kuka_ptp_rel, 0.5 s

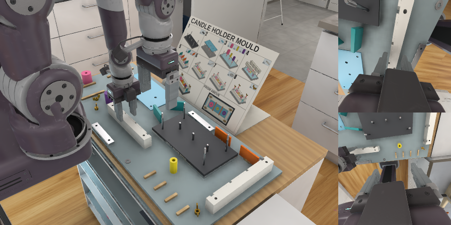R joints -9 -1 25 125 0 32 5, 321 -150 274, 0 0 -100, 7 -100 0, 89. L joints -23 32 42 101 0 5 -66, 340 68 72, 0 0 -100, -100 0 0, 40. Torso joints 816. Base. Camera -27 -658 687, 48 64 -61, 80 -60 0

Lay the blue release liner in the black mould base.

R: PTP_REL {A1 -7.43, A2 9.37, A3 -1.24, A4 -10.43, A5 0.07, A6 2.29, A7 -10.79}
R: GRIP(60.0)
L: PTP_REL {A1 10.15, A2 -5.47, A3 -3.61, A4 2.43, A5 -2.68, A6 6.62, A7 -7.59}
L: GRIP(80.5)
